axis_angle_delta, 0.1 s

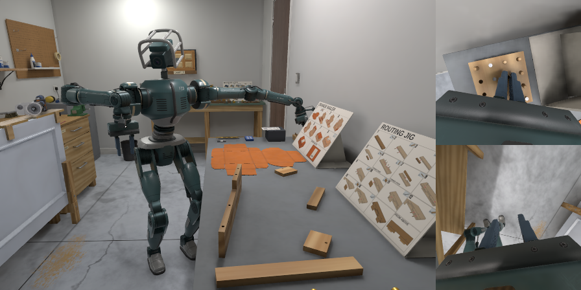R 469 -351 149, 0 -1 -100, -2 -100 1, 40. L 391 796 55, 29 19 -94, 55 -83 1, 6. Base. Camera 1582 -588 472, -82 50 -27, 52 85 -2

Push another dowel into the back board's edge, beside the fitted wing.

right position: 0.0 0.0 0.0
left position: -0.1 0.0 2.7; rotation: 0.30 0.10 -0.95 3.2; gripper: 0.0
base: 0.0 0.0 0.0
